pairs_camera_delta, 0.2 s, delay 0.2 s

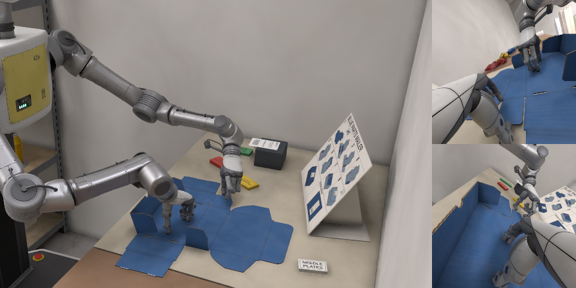R -122 247 1571, -4 90 43, 60 -32 73, 73, tips 11 6 134, 25 95 136, 6 95 135, -11 44 70. L 31 182 1727, -15 98 10, -19 -13 97, 30, tips 14 -17 123, 17 -79 124, 7 -47 80, -11 -43 71. Base. Camera 1696, 5 -90 -43

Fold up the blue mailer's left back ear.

R: position x=-4 y=+17 z=+7 rotation rx=+0.0 ry=-0.3 rz=+0.6 grip=+7 thumb thumb_x=-1 thumb_y=-3 thumb_z=+0 index index_x=+0 index_y=+3 index_z=+0 middle middle_x=+0 middle_y=+4 middle_z=+1 ring ring_x=+0 ring_y=+0 ring_z=+0 | L: position x=-2 y=-15 z=-19 rotation rx=-7.4 ry=-1.2 rz=-1.4 grip=-13 thumb thumb_x=+2 thumb_y=-12 thumb_z=-2 middle middle_x=+0 middle_y=+0 middle_z=+0 ring ring_x=+0 ring_y=+0 ring_z=+0 | base forward=+0 left=+0 turn_left=+0.0
